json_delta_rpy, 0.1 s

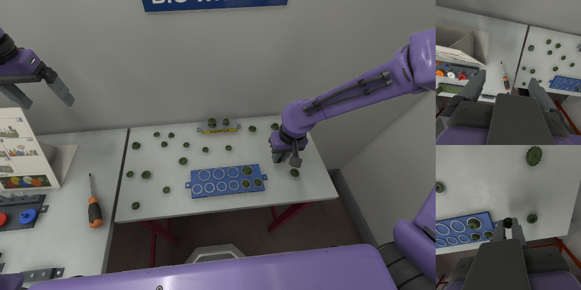R 417 -242 76, 0 -1 -100, 1 -100 1, 18. L 522 386 292, 0 0 -100, 0 -100 0, 94. Base. Head -6 57. Camera 121 -7 637, 55 -6 -84, -10 -99 0

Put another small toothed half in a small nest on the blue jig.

{"right": {"position": {"x": -7.8, "y": 21.3, "z": -0.3}, "grip": 0.00}}
